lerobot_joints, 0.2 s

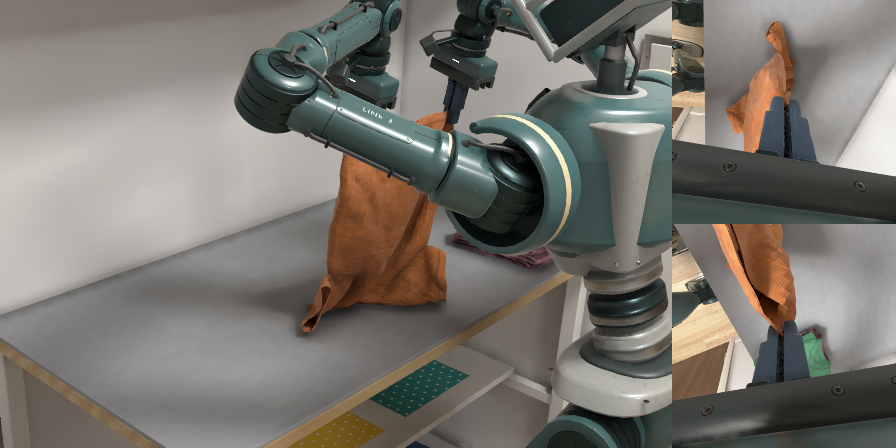R joints 109 41 -78 117 -76 102 -5, 385 -134 1119, 19 0 -98, 98 -10 19, 3. L joints 118 42 -88 117 108 -97 -13, 386 139 1126, 20 0 -98, 98 2 20, 3. Torso joints 382. Base. Camera -539 1206 1545, 62 -70 -37, -74 -67 4
{"right_j1.pos": 109.1, "right_j2.pos": 40.7, "right_j3.pos": -78.1, "right_j4.pos": 117.3, "right_j5.pos": -76.5, "right_j6.pos": 102.3, "right_j7.pos": -5.5, "right_grip.pos": 3, "left_j1.pos": 118.3, "left_j2.pos": 42.1, "left_j3.pos": -87.5, "left_j4.pos": 116.7, "left_j5.pos": 107.6, "left_j6.pos": -96.7, "left_j7.pos": -13.2, "left_grip.pos": 3, "t1.pos": 382.0, "forward.pos": 0.0, "left.pos": 0.0, "turn_left.pos": 0.0}

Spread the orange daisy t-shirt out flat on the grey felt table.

{"right_j1.pos": 112.4, "right_j2.pos": 41.7, "right_j3.pos": -77.7, "right_j4.pos": 117.6, "right_j5.pos": -73.4, "right_j6.pos": 103.1, "right_j7.pos": -9.9, "right_grip.pos": 0, "left_j1.pos": 119.8, "left_j2.pos": 42.6, "left_j3.pos": -86.1, "left_j4.pos": 117.7, "left_j5.pos": 109.7, "left_j6.pos": -98.0, "left_j7.pos": -12.7, "left_grip.pos": 2, "t1.pos": 382.0, "forward.pos": 0.0, "left.pos": 0.2, "turn_left.pos": 0.0}
